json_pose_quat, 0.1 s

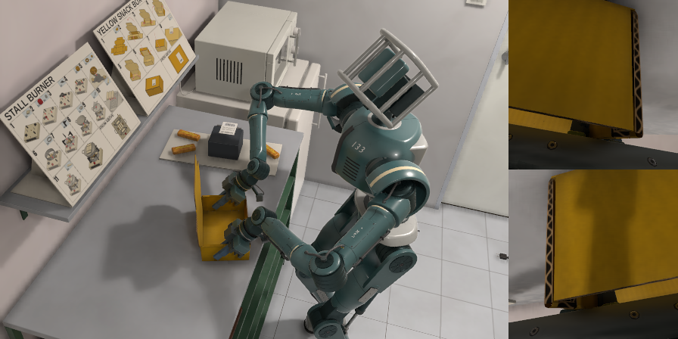R 521 -101 32, 67 -5 -74, 8 100 1, 10. L 540 124 31, 66 -7 -75, 9 100 -1, 9. Base. Camera 666 1218 1308, -16 -75 -64, -99 16 5
{"right": {"position": [0.521, -0.101, 0.032], "rotation": [0.359, 0.040, 0.932, -0.010], "gripper": 0.010}, "left": {"position": [0.540, 0.124, 0.031], "rotation": [0.353, 0.042, 0.934, -0.021], "gripper": 0.009}, "base": [0.000, 0.000, 0.000]}

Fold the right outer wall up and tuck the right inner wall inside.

{"right": {"position": [0.523, -0.110, 0.010], "rotation": [0.352, 0.038, 0.935, -0.010], "gripper": 0.008}, "left": {"position": [0.542, 0.127, 0.020], "rotation": [0.349, 0.041, 0.936, -0.022], "gripper": 0.008}}
